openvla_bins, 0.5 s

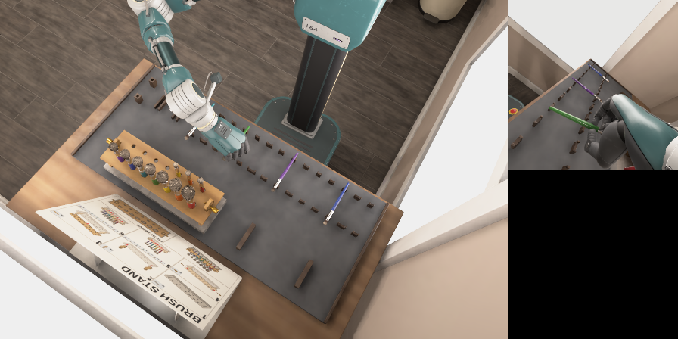R -55 -54 1101, 4 41 91, 87 43 -23, 0, tips 17 34 106, 19 54 108, 6 44 69, -10 41 61, -22 40 55. Base. Camera 1083, 6 -38 -92

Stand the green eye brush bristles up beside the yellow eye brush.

94 122 98 64 99 123 0 128 128 128 128 128 128 128 128 128 128 128 128 128 128 128 128 128 128
